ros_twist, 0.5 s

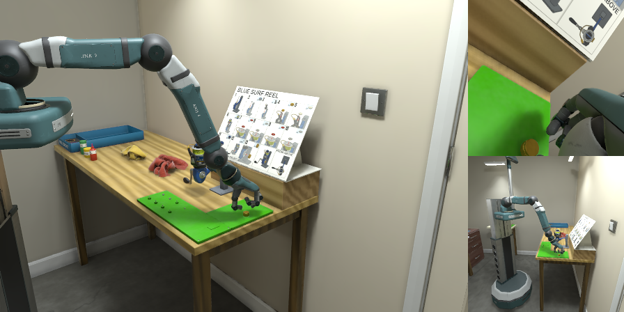R 670 123 835, 0 0 -100, 99 17 0, 18, tips 17 24 106, 17 70 108, 7 44 74. Base. Camera 419 -990 1391, 17 94 -30, 98 -18 0

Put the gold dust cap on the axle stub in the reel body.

twist: {linear: {x: 0.003, y: 0.007, z: -0.026}, angular: {x: -0.01, y: 0.00, z: 0.02}}
gripper: {position: 0.018}
thumb: {thumb_x: 0.000, thumb_y: 0.000, thumb_z: 0.000}
index: {index_x: 0.000, index_y: 0.000, index_z: 0.000}
middle: {middle_x: 0.000, middle_y: 0.000, middle_z: 0.000}
cmd_vel: {linear: {x: 0.000, y: 0.000}, angular: {z: 0.000}}
